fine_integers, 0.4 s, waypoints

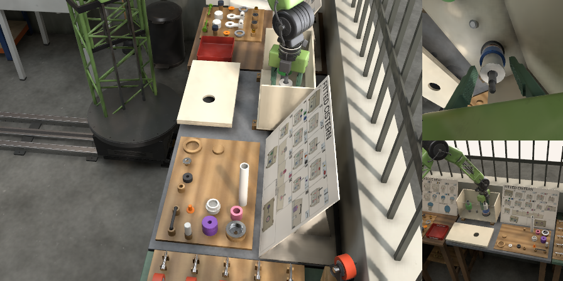R 905 147 908, 0 0 -100, 85 53 0, 66. Base. Camera 1702 -682 1819, -58 39 -71, 58 82 -2
90478,14665,90774,-15214,-27469,-26,6620,0,0,0

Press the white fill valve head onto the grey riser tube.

90956,13499,99307,-15276,-27441,-30,6620,3,4,0
